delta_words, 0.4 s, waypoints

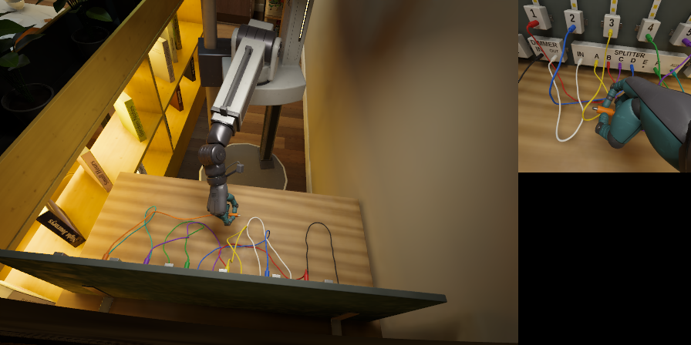R -8 816 393, 51 86 -9, -30 8 -95, 0, tips 17 36 104, 22 58 103, 7 32 72, -8 29 66, -17 31 57. Base. Camera 899, 8 81 58, 100 -9 0

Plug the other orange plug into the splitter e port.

R left 20 up 16 near 28 tipaway 2 cw 20 tipright 1 open 1t503514490i499487491m500501498r500500497l500500500 B500500500
